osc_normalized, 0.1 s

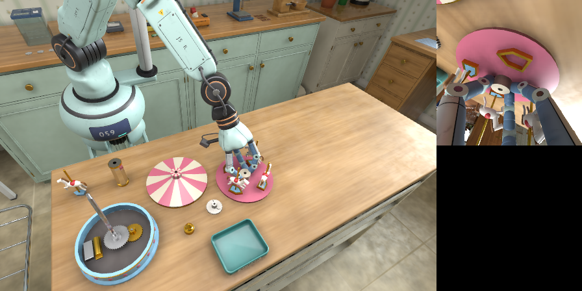R 511 336 24, 45 21 -87, -42 91 0, 21, tips 0 -36 149, 8 5 147, -8 5 147. Base. Camera 842 59 548, -62 33 -71, 45 89 3

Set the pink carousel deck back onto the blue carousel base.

[0.002, 0.000, 0.020, 0.000, 0.000, 0.000, 0.92, 0.000, 0.000, 0.000, 0.000, 0.000, 0.000, 0.000, 0.000, 0.000, 0.000, 0.000, 0.000]
